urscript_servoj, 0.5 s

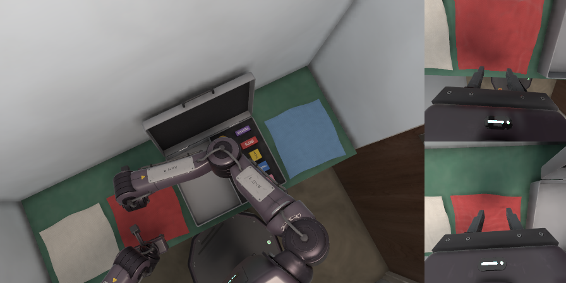R joints 66 13 -81 74 -83 -35 167, 524 -32 912, 19 -7 -98, -35 -94 0, 49. L joints 84 32 -114 117 -62 -25 143, 373 81 904, 15 -8 -99, -46 -89 0, 50. Torso joints 828. Base. Camera 302 -159 2110, 11 -14 -98, -77 -64 0
servoj([1.1561, 0.2264, -1.4156, 1.2897, -1.4521, -0.6089, 2.9212]) # right
rq_move(141) # right
servoj([1.4676, 0.5622, -1.9869, 2.0351, -1.0742, -0.4282, 2.4956]) # left
rq_move(140) # left
set_torso([0.828])
set_base([0.000, 0.000, 0.0000])

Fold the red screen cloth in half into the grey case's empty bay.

servoj([1.1014, 0.0350, -1.4693, 0.9218, -1.2711, -0.5900, 2.8160]) # right
servoj([1.3664, 0.5389, -2.0658, 1.9154, -0.9237, -0.4924, 2.3700]) # left
set_base([0.000, 0.000, -0.0003])
